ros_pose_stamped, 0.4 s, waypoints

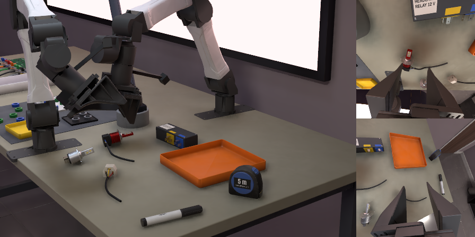R 347 -195 1038, 40 57 -71, 87 -1 49, 52. L 166 -87 934, -3 -23 -97, 99 -17 1, 60. Camera 1586 -726 1441, -83 46 -32, 49 87 -2
right_pose: {position: {x: 0.3465, y: -0.1950, z: 1.0378}, orientation: {x: -0.601, y: -0.704, z: -0.377, w: 0.036}}
right_gripper: {position: 0.0520}
left_pose: {position: {x: 0.1662, y: -0.0867, z: 0.9338}, orientation: {x: 0.759, y: 0.641, z: -0.085, w: 0.080}}
left_gripper: {position: 0.0600}

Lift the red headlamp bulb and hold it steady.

right_pose: {position: {x: 0.3485, y: -0.1855, z: 1.0394}, orientation: {x: -0.583, y: -0.723, z: -0.368, w: 0.039}}
left_pose: {position: {x: 0.1579, y: -0.0959, z: 0.9171}, orientation: {x: 0.772, y: 0.626, z: -0.080, w: 0.069}}
left_gripper: {position: 0.0605}
